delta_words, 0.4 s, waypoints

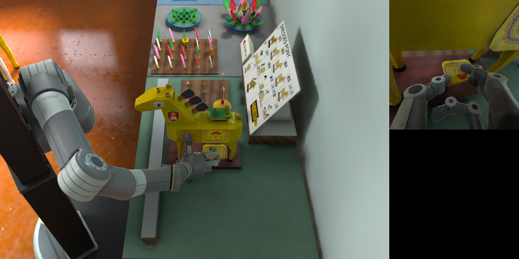R 31 1232 863, 44 55 71, 90 -25 -37, 39, tips 0 -19 175, 30 22 178, 0 43 178, -30 -25 119. Base. Camera 1266, -1 78 63, 100 1 0

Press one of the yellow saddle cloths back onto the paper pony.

R right 2 tipaway 0 open 3t500497502i500500500m500501500r500500499 B500500500
